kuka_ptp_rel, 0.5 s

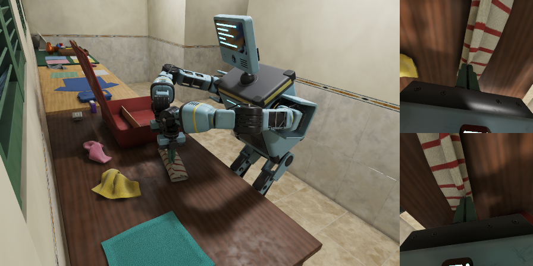R joints 136 23 -109 91 105 -78 -16, 540 -101 73, -1 0 -100, 98 -19 -1, 2. L joints 134 14 -108 78 107 -80 -41, 568 57 73, -1 1 -100, -98 20 2, 2. Torso joints 355. Base. Camera 956 843 654, -50 -74 -45, -85 53 6

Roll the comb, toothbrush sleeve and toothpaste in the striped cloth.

R: PTP_REL {A1 -2.52, A2 -1.53, A3 -1.73, A4 -4.91, A5 -0.80, A6 2.00, A7 -3.36}
R: GRIP(3.2)
L: PTP_REL {A1 -3.41, A2 -2.61, A3 -0.42, A4 -6.38, A5 -1.29, A6 0.88, A7 -3.27}
L: GRIP(1.1)
